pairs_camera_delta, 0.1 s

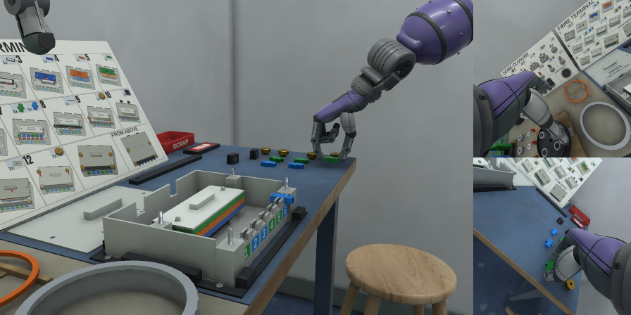R 199 -6 875, 1 97 25, -97 -6 25, 15, tips 15 26 125, 15 68 126, 7 44 70, -10 40 61. L -162 -75 251, 1 97 25, 90 10 -42, 96, tips 15 12 123, 21 -106 124, 4 -106 125, -13 -107 122. Base. Camera 245, -1 -97 -25

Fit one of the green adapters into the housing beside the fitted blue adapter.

R: position x=-18 y=-9 z=-40 rotation rx=-0.1 ry=+1.0 rz=+0.3 grip=-15 thumb thumb_x=+1 thumb_y=+11 thumb_z=-2 index index_x=+1 index_y=-11 index_z=-2 middle middle_x=+0 middle_y=+0 middle_z=-2 ring ring_x=+0 ring_y=+0 ring_z=-2 | L: position x=+0 y=+0 z=+0 | base forward=+0 left=+0 turn_left=+0.0
